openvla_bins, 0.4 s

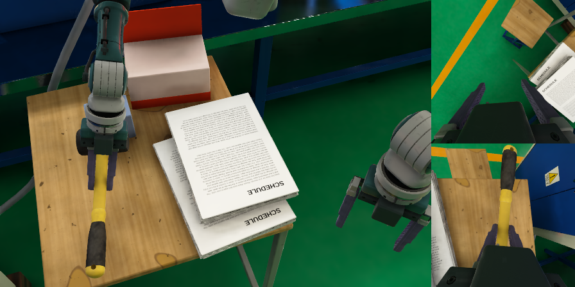R -226 78 877, -19 82 54, -97 -6 -25, 23. L 240 137 693, 0 61 80, -89 -36 28, 80. Camera 848, 0 -61 -80

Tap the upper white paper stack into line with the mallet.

180 123 127 118 139 141 1 128 128 128 128 128 128 255
